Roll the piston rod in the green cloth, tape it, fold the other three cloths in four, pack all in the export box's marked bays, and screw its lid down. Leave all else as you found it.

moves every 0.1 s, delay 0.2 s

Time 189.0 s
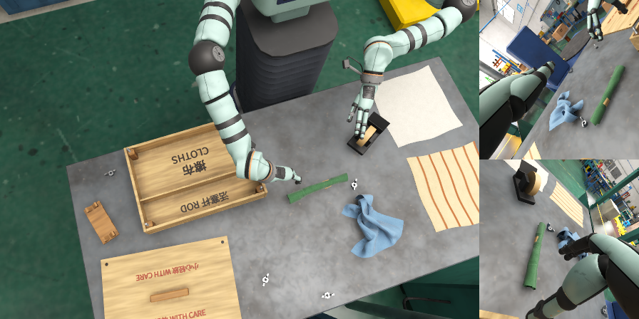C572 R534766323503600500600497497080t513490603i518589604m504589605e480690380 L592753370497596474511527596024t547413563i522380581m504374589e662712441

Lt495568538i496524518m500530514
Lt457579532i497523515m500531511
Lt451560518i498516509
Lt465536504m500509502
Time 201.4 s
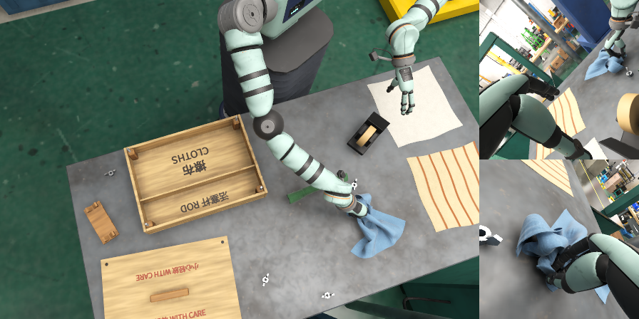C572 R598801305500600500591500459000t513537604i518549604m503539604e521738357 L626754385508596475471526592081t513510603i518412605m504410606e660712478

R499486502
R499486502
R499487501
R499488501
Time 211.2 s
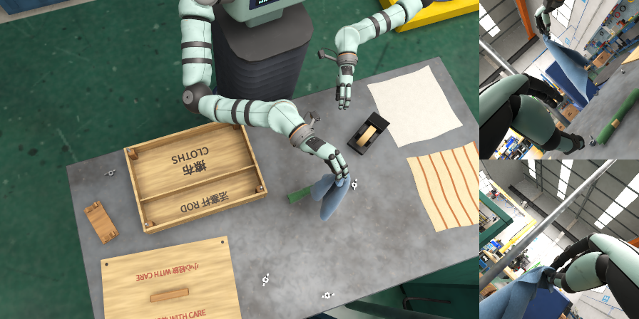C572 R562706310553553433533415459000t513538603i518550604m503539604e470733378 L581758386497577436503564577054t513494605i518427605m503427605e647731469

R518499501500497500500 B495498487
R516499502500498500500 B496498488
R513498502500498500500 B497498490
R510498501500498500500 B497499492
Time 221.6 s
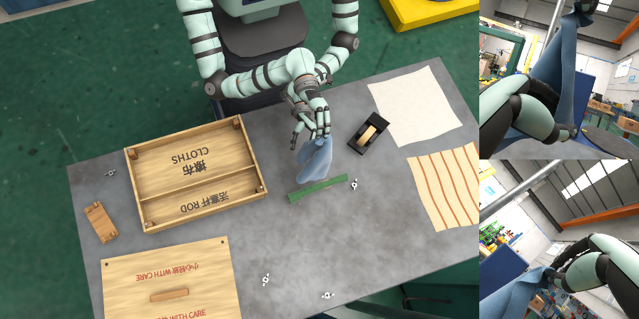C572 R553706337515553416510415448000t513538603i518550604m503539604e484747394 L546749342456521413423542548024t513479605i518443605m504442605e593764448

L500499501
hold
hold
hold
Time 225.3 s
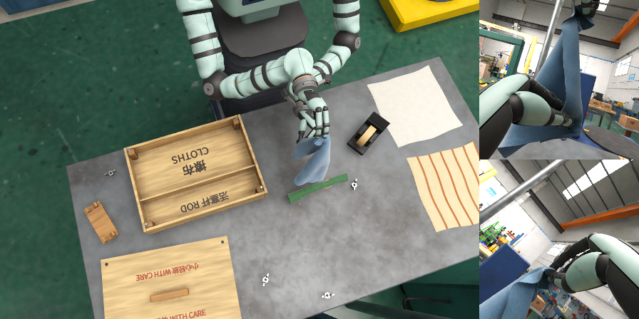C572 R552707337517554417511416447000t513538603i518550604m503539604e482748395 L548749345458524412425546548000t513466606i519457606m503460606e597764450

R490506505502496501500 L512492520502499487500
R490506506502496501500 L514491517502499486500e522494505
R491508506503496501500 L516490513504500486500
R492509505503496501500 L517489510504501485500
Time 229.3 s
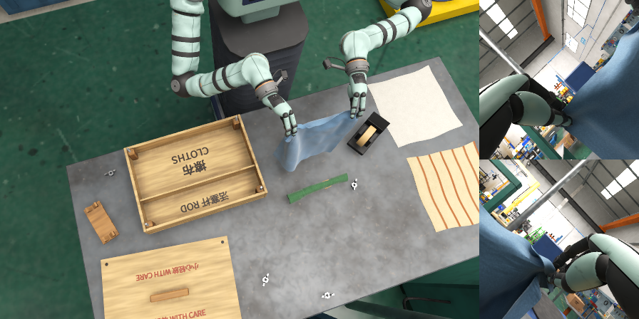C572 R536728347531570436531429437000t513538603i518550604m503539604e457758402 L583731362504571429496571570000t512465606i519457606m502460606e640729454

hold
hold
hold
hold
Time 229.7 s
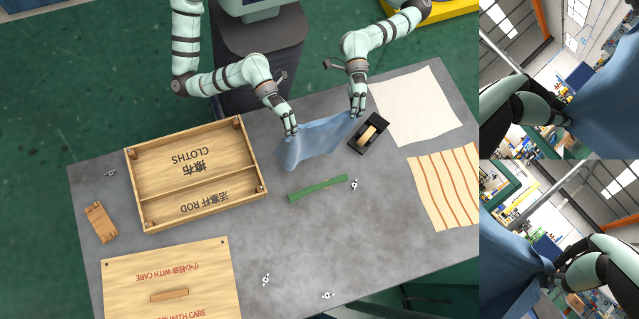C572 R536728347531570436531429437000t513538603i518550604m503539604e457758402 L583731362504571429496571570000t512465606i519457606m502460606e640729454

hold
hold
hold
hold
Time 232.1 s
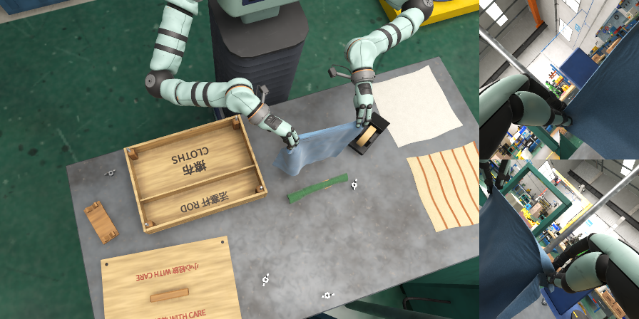C572 R538735340542585469569448450000t513538603i518550604m503539604e440737390 L589736357507578438492562578000t512465606i519457606m502460606e639727452

L500498501
hold
hold
hold
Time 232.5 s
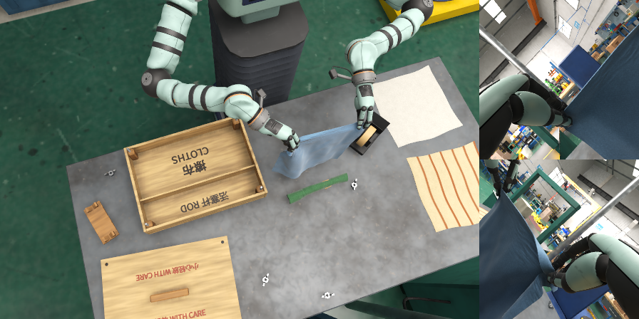C572 R538736339542586472572450452000t513538603i518550605m503539604e439735390 L589736356507579439492562578000t512465606i519457606m502460606e639727451

hold
hold
hold
hold
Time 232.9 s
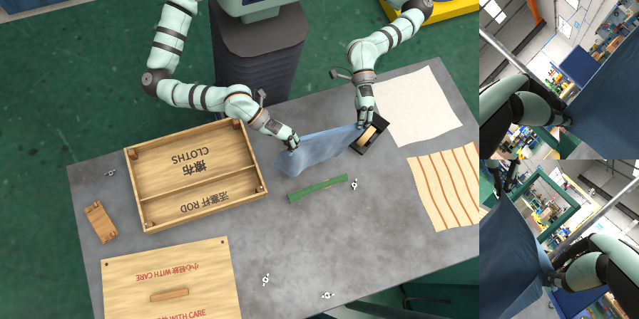C572 R538736339542586472572450452000t513538603i518550605m503539604e439735390 L589736356507579439492562578000t512465606i519457606m502460606e639727451

hold
hold
hold
hold
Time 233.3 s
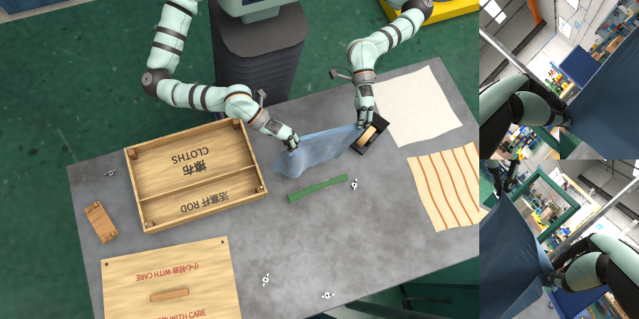C572 R538736339542586472572450452000t513538603i518550605m503539604e439735390 L589736356507579439492562578000t512465606i519457606m502460606e639727451

hold
hold
hold
hold
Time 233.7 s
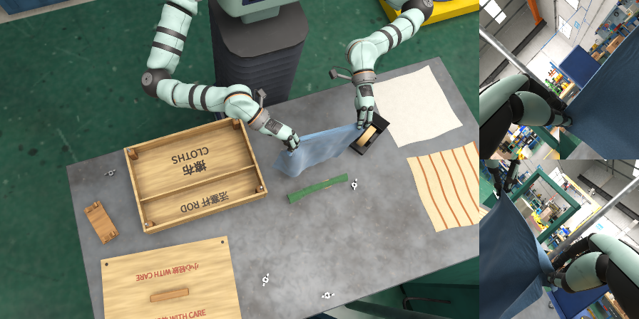C572 R538736339542586472572450452000t513538603i518550605m503539604e439735390 L589736356507579439492562578000t512465606i519457606m502460606e639727451

hold
hold
hold
R500501499500500501500 L501501499501500500500
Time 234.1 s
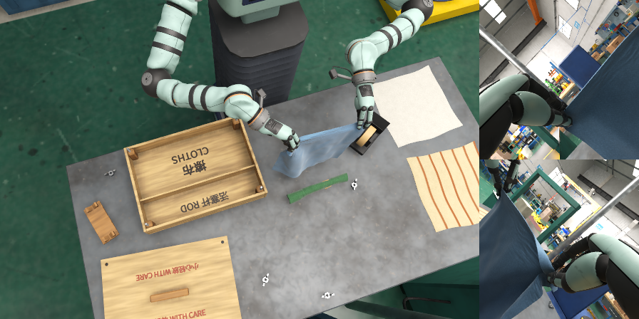C572 R538736339542586472572450452000t513538603i518550605m503539604e439735390 L589736356507579439492562578000t512465606i519457606m502460606e639727451

R502504495 L502505495502500500500
R503508491501500502500 L503508491503500500500
R504511490502500503500 L503511490504500500500
R503513494502500503500 L502514493505500501500
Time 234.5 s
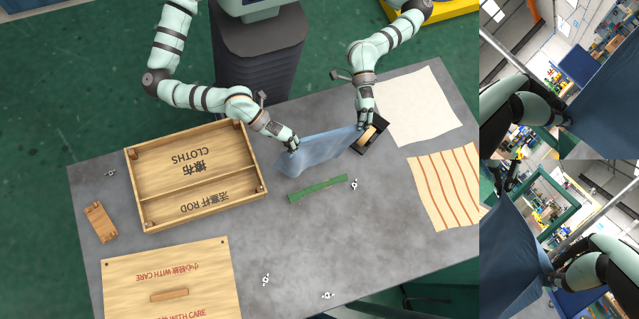C572 R539738337540588473573452451000t513538603i518550605m503539604e441735389 L590738354507580441492560580000t512465606i519457606m502460606e638727450

R501515500502500503500 L501515499505500501500
R498515506502500503500 L499515506504500500500e500502501
R497514510501500502500 L497514511503500500500m501504497
R496513513501500502500 L496513513503500500500
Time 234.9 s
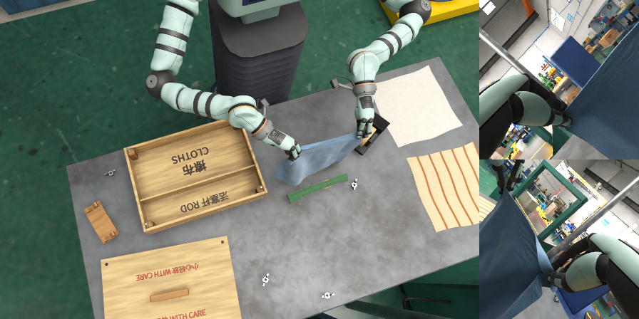C572 R539745335537590476575456450000t513538603i518550605m503539604e442736389 L590745352506584446491554584000t512465606i519457606m502460606e637727450

R496513514502500502500 L496512513503500500500
R496512514502500502500 L496512514503500501500
R495511514501500502500 L496511514503500501500
R496510515501500502500 L495510515503500500500
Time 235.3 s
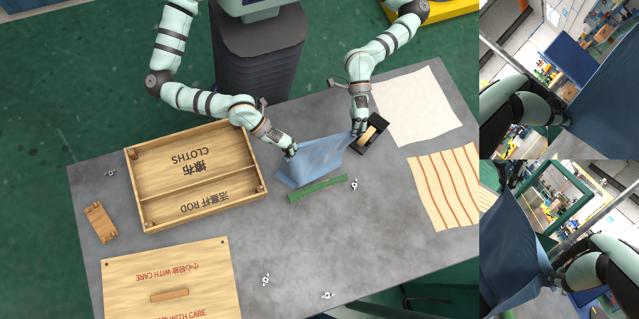C572 R538751340534591478576460449000t513538603i518550605m503539604e440740392 L589751357506586450491550586000t512464606i519457606m503460606e638731452

R496510516501500502500 L495510516503500500500
R495510516501500502500 L495510516503500500500
R495510516502500502500 L495510515502500500500e501504505
R495510515502500502500 L495510515502500500500
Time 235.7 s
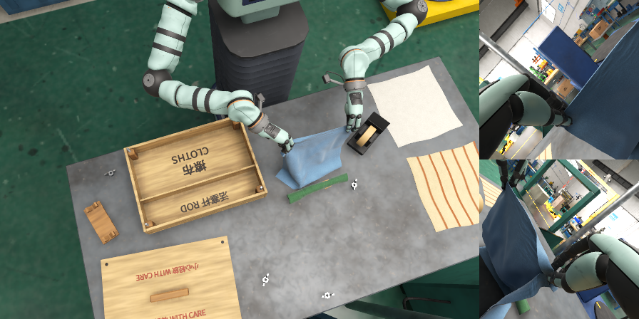C572 R536757347531593479577463449000t513538603i518550605m503539604e437742395 L587757364505589454491546588000t512464606i519457606m503459606e638734455

R495510515502500502500 L495511516503500500500
R495510516501500502500 L495510515503500500500
R495510516501500503500 L495510515503500500500
R496510515502500503500 L496511515503500501500
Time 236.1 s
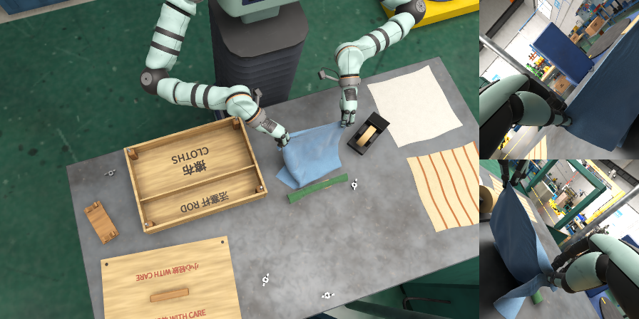C572 R533762353528594481578466447000t513538603i518550605m503539604e434745398 L584762370505590457491543590000t512464606i519457606m503459606e638736458

R496511515502499503500 L496511515503500501500
R496511515502499502500 L496511515503500500500
R496511515502500502500 L495511515504500500500
R495511514502500503500 L495511514505500500500e500502503
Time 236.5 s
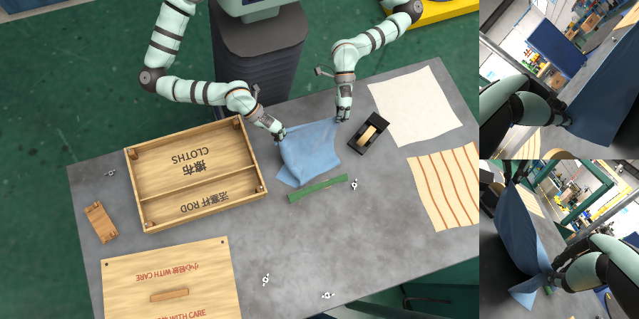C572 R531767360524596484580471447000t513538603i518550605m503539604e433747401 L582767376504592461490539591000t512464606i519457606m503459606e638739461

R495511514502500504500 L495511514504500500500e500502503
R496512514502500503500 L496511514504500501500
R496512514502500503500 L496512514505500501500
R496511515503500504500 L496511514505500500500
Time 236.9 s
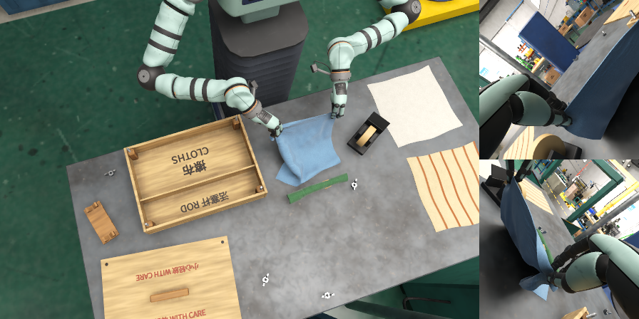C572 R529773366520597487581476446000t513538603i518550605m503539604e431749403 L580773383504594467490534594000t512464606i519457606m502459606e638741463

R496510514502500503500 L496511513504500500500
R497508510501500502500 L497508510503500500500
R498505507501500502500 L497504507
R499501504501500501500 L498501504501500500500
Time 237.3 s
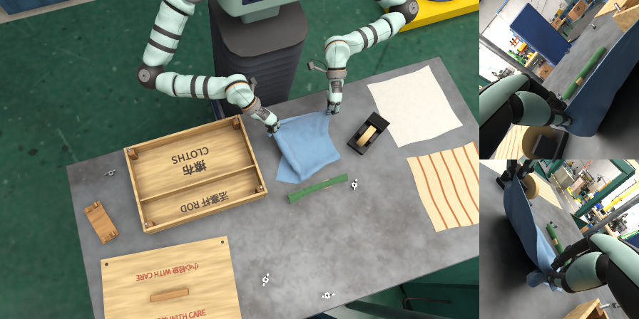C572 R527778371516598489582481446000t513538603i518550605m503539604e430751406 L579779388503596473490527596000t512464606i519457606m502459606e637744465

hold
L500499501
hold
R500499501
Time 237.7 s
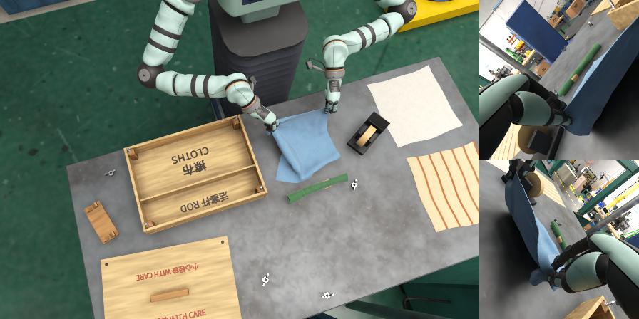C572 R527779373514598491582483445000t513538603i518550605m503539604e430751406 L578780389503597474490526596000t512464606i519457606m502459606e637744465

R499502503500501500500 L499501504
R498505506500502500500 L498505507499500500500
R497508509500503501500 L497509510
R497511511500504501500 L497511512498500500500
R497512512500504501500 L496512513498500500500
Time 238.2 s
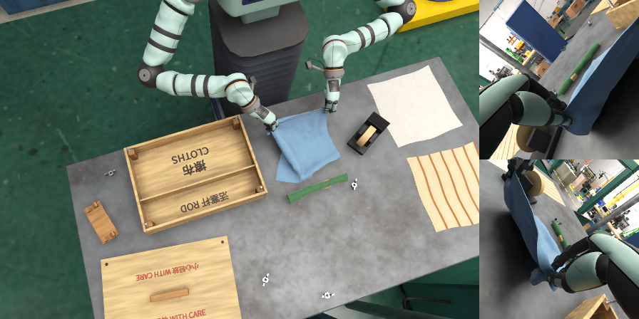C572 R527781374514599490581483444000t513538603i518550605m503539604e430753408 L577782391503596474490527596000t512464606i519457606m502459606e636746467

R496513512501504501500 L496513513498500500500
R496513512501504501500 L496513513e499506509
R497512512501504501500 L496513513499500500500e499505509
R497513511501504501500 L496513513498500500500e498507510
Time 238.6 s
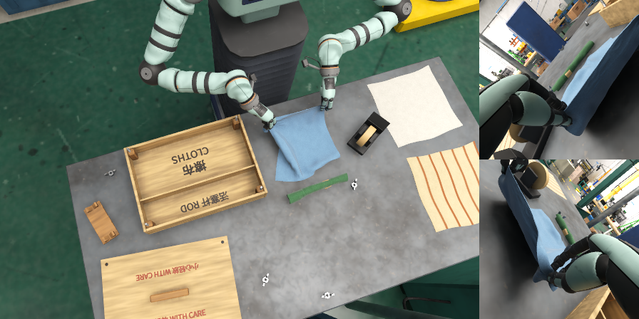C572 R525787379512599491577485438000t513538603i518550605m503539604e430758414 L576788396503596471490529595000t512464606i519457606m502459606e635750472

R496513511501505501500 L496513513
R496513511501506501500 L496513513498500500500
R497514511501507502500 L496513513
R497515511501507502500 L497513512498500499500
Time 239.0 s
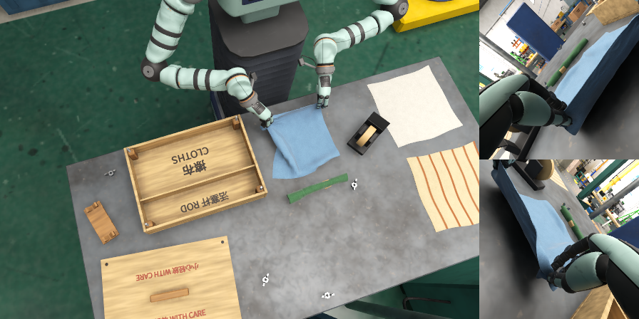C572 R523794384510599492573487433000t513538603i518550605m503539604e430763420 L574794401503595469490531594000t512464606i519457606m502459606e634753477

R497513510501507502500 L497513512
R498509508501505501500 L497510509499500500500
R498506505501503501500 L498506505
L499502503
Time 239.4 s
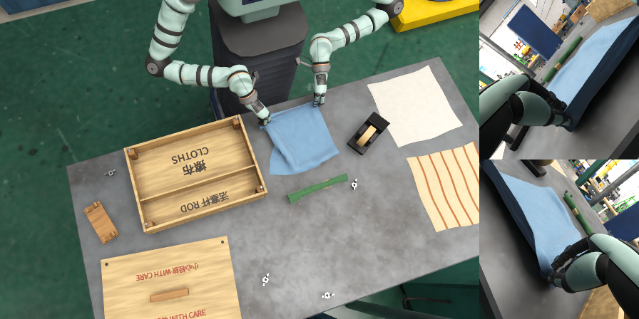C572 R522800388506600492566490425000t513538603i518550605m503539604e432767427 L573800406504594467490534594000t512464606i519457606m502459606e632756481

hold
R500499501
hold
hold
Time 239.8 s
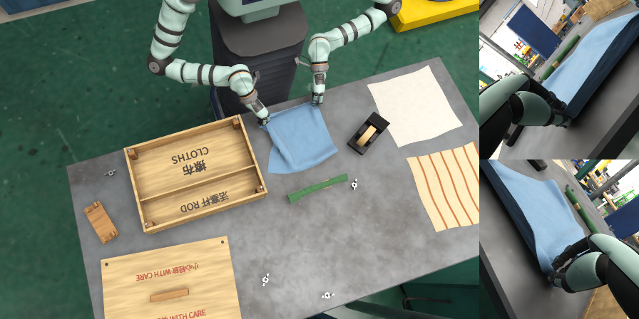C572 R522802388506600493565491424000t513538603i518550605m503538604e433768427 L572801407504594466490534594000t512464606i519457606m502459606e632756482

R499498501t501506498 L500498501499500500500
R498497501t500500499i499499500m500505501
Rt500488501i500506500m500514501
R499498501t500480501i500511501m500522501
R499497502t499480502i500511501m500518501
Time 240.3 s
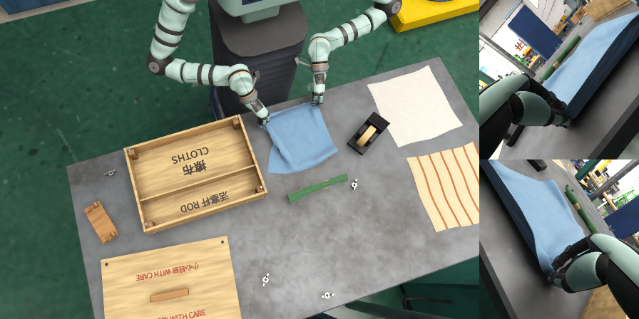C572 R522801389506600493565491424000t513536603i518551605m503542605e432767428 L572801407504594466490535593000t512464606i519457606m502459606e632756482

R498497502t500487500m500512500
Rt500494500i500502500
R499498502
hold
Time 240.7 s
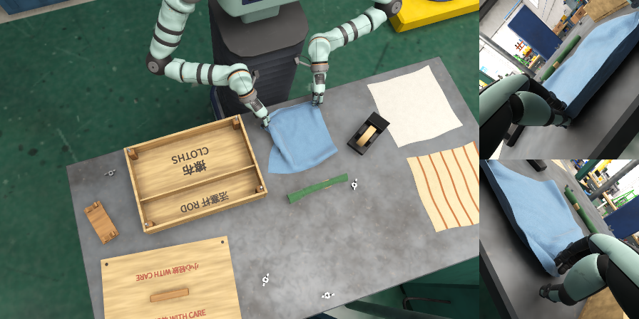C572 R521801389506600493565491424031t513518604i518562606m503561605e432767428 L572801407504594466490535593000t512464606i519457606m502459606e632756482

R499498501
hold
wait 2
R499495501501503500500
R499491501501505500500
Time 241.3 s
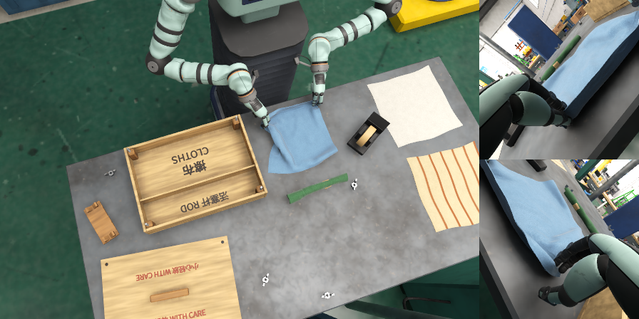C572 R521801389506600493565491424032t513517605i518561605m503562605e431767428 L572801407504594466490535593000t512464606i519457606m502459606e632756482

R499487502501507501500
R498484502501509502500
R497483502502509502500
R497483502502509501500
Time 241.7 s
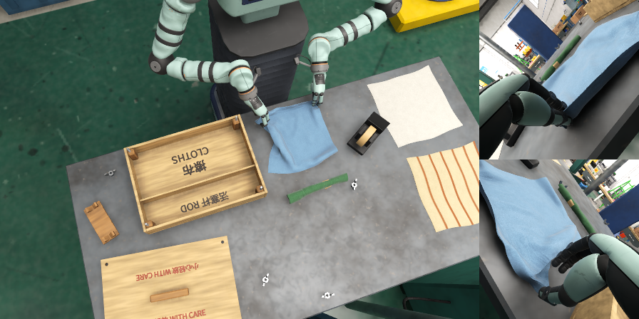C572 R520796389504600495557494418032t513517605i518561605m503562605e435770430 L572801407504594466490535593000t512464606i519457606m502459606e632756482

R498487502501507501500
R499492501501504501500
R499495501500502500500
R500497501500501500500
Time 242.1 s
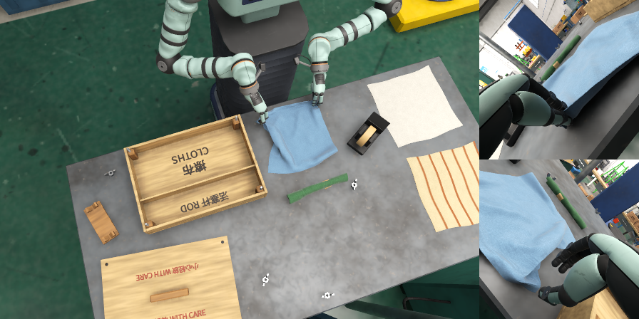C572 R519791390502600497548497412032t513517605i518561605m503562605e440773432 L572801407504594466490535593000t512464606i519457606m502459606e632756482

hold
hold
R500501499502501501500
R500503497505503502500
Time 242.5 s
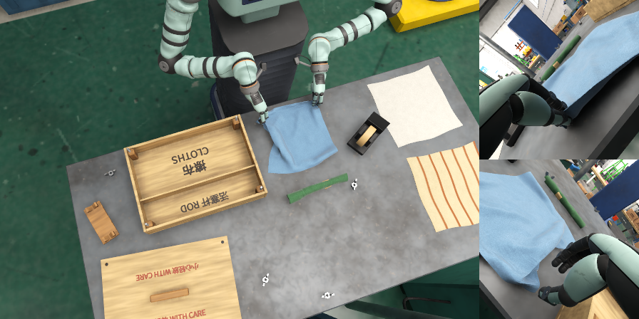C572 R519791390501600498547497412032t513517605i518561605m503562605e441773432 L572801407504594466490535593000t512464606i519457606m502459606e632756482

R501506495509504504500
R503508494511505505500
R503508493512506505500
R502508493512506505500
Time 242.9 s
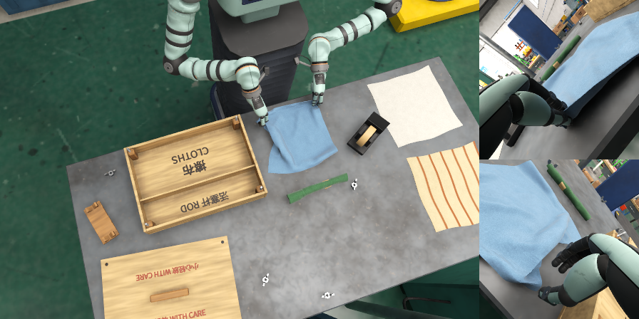C572 R520794388496599510542510410032t513517605i518561605m503562605e448774431 L572801407504594466490535593000t512464606i519457606m502459606e632756482

R502509493511506505500
R502510494511506505500
R501511496508504503500
R500511498505502502500
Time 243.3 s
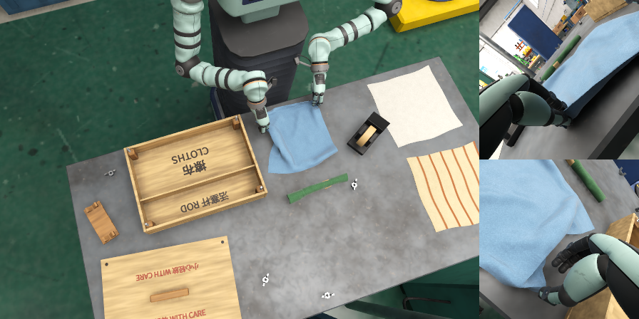C572 R521798385490595528532530410032t513517605i518561605m503562605e458776430 L572801407504594466490535593000t512464606i519457606m502459606e632756482

R499511499
R499511500
R499511501i500502500
R499511503i500505501
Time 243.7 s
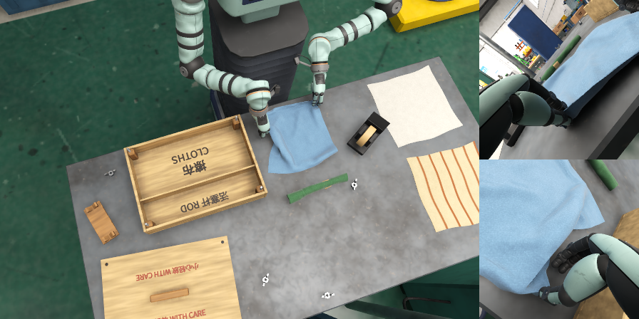C572 R521802384490594532530534411029t513517605i518558604m503559604e459775429 L572801407504594466490535593000t512464606i519457606m502459606e632756482

R498511504i500507502m500505502
Ri500509503m500506503
Ri500510503m500508503
Ri500512504m501509504
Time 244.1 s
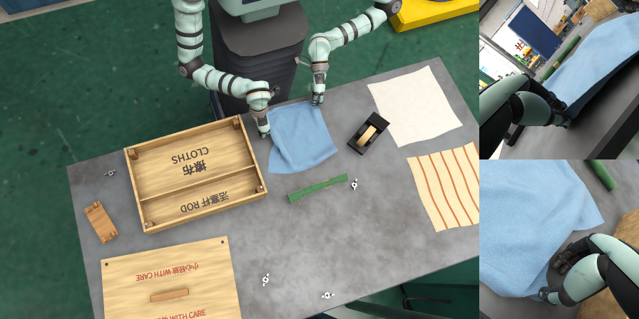C572 R522803383490595531530532410027t513517605i518555603m503557603e458775428 L572801407504594466490535593000t512464606i519457606m502459606e632756482

Ri500513504m501510504
R497510505i500514504m501511504 L500499500
R495511506i500516503 L501499500
R494512508i501516502m500511503 L502499500
R492513509i500516501 L502499501
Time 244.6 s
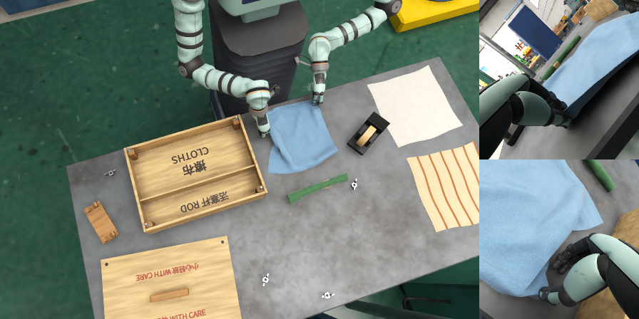C572 R521802384491595530530532410029t513517605i518557605m504560605e458775429 L573801408504594465490535593000t512464606i519457606m502459606e632756482

R490513509i500515501m500509502 L502498501
R489514509 L502498501
R488515509m499504502 L501499501e504495499
R488515509m499502502 L501499500
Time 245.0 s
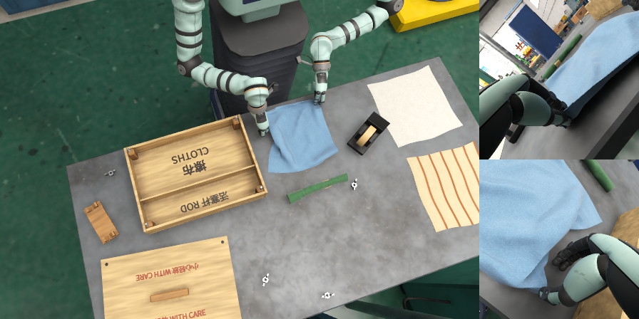C572 R520801386492595529531530410038t513517605i519567606m504567606e456776431 L575801409504594465490535593000t512464606i519457606m502459606e633755483

R488516507i498505501m499500502 L500498499
R499500498500500500500t500497500i497504500m499502501 L497499499
R498500498i496502500m499501500
Ri498498500m500500499
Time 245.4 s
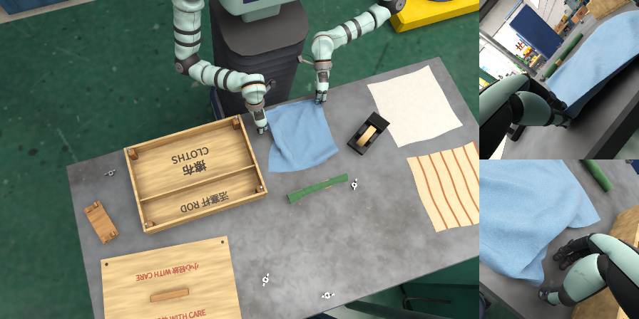C572 R519801387492596527532528409041t513516605i519572606m503568607e454776432 L575801409504594465490535593000t512464606i519457606m502459606e634754483

Ri500494500m500498499
Ri500493500m500497499
Ri500492499m500497499
Ri500494499
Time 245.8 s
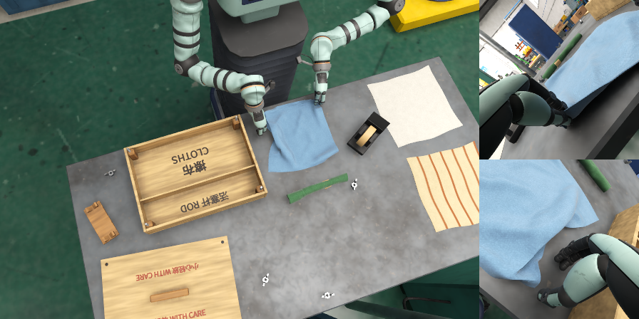C572 R519801386492596528531529410041t513514605i518569606m503567606e455776432 L575801408504594466490535593000t512464606i519457606m502459606e634754483

R500498501t500502500m500496499
R500495502499500500500t500501500i500499500m500499500
R500493503498500500500t500505500i500497500m500498500
R500490505497501500500t500502500i500498500m500498500
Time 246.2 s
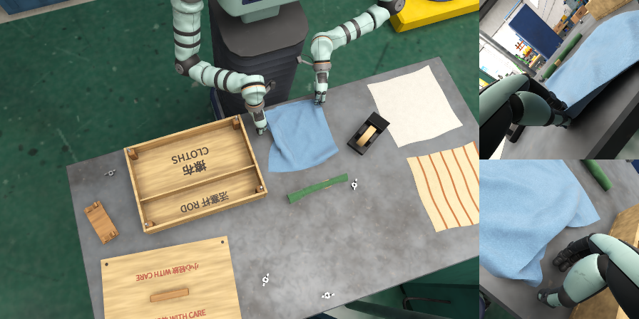C572 R519800387492596528531529409036t513515605i518563605m503563605e455776432 L575801408504594466490535593000t512464606i519457606m502459606e634754483

R500488507497501500500t500502500i500499500m500499500
R501490510t500506499i500496499m500497499
R501494512499500500500t500502500i500499500m500499500
R501497513t500505499i500497500m500498500
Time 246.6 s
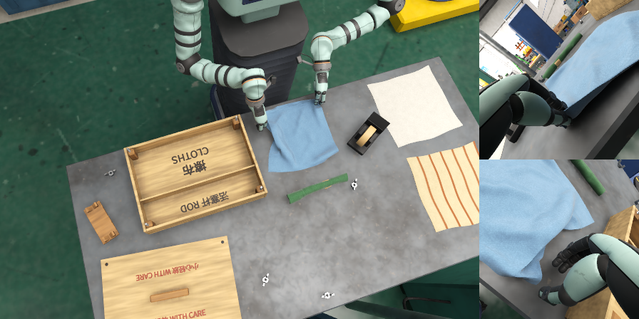C572 R519797389492597525530526408031t513518604i518561605m503562605e456777435 L575801408504594466490535593000t512464606i519457606m502459606e634754483

R501498513t500498500i500501500m500500501
R501498511i500501500
R501498507
R500499504
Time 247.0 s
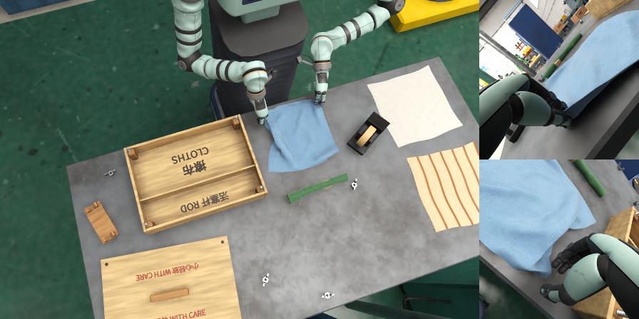C572 R520796394492597524530525408028t513519604i518560605m503561606e457778438 L575801408504594466490535593000t512464606i519457606m502459606e634754483

Rm500500499
hold
hold
R500500501
R501501502
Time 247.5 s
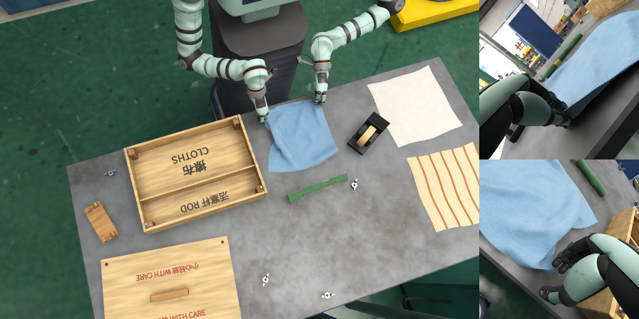C572 R520796395492597524530526408030t513518604i518561605m503561605e457778439 L575801408504594466490535593000t512464606i519457606m502459606e634754483

R502502504
R502504505
R502505504
R502505504
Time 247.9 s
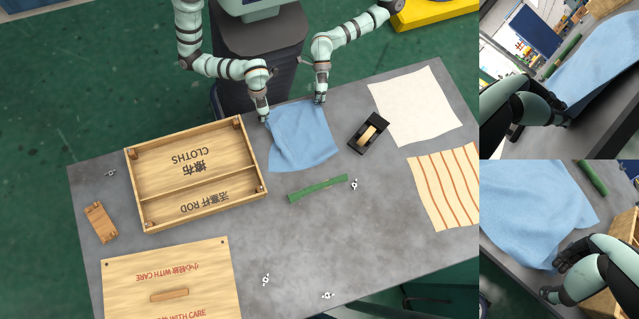C572 R521798396492597524530526408030t513518604i518561605m503561605e457778439 L575801408504594466490535593000t512464606i519457606m502459606e634754483

R501506503
R499506501e493498496
R499504500
R499502501
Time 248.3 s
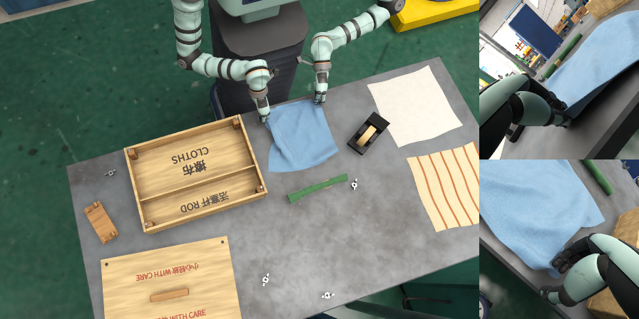C572 R522801397492597524530526408030t513518604i518561605m503561605e455778439 L575801408504594466490535593000t512464606i519457606m502459606e634754483

R500500501
R499499501
R498499501
R497499502
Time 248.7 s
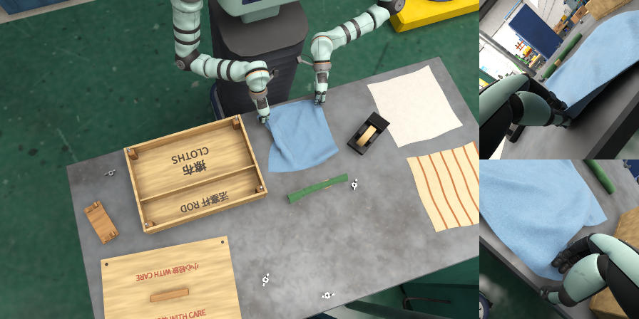C572 R522802397492597524530526408030t513518604i518561605m503561605e454778438 L575801408504594466490535593000t512464606i519457606m502459606e634754483

R495499503
R494499503i500500501
R494499504
R494499504
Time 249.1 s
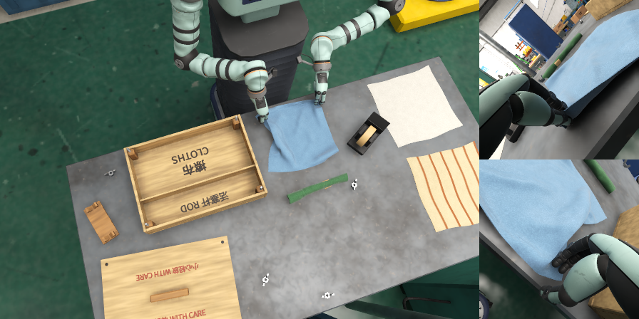C572 R520802398492597524530525408030t513518604i518561605m503561605e453778439 L575801408504594466490535593000t512464606i519457606m502459606e634754483

R493499504
R493499504
R494499504
R494499503
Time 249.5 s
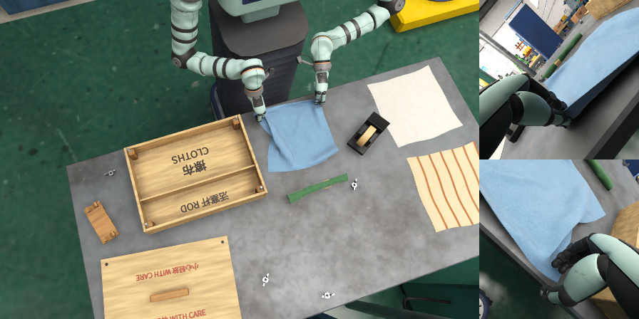C572 R518802399492597524530525408030t513518604i518560606m503561605e450777441 L575801408504594466490535593000t512464606i519457606m502459606e634754483

R495499502
R497499502
hold
Ri501501499
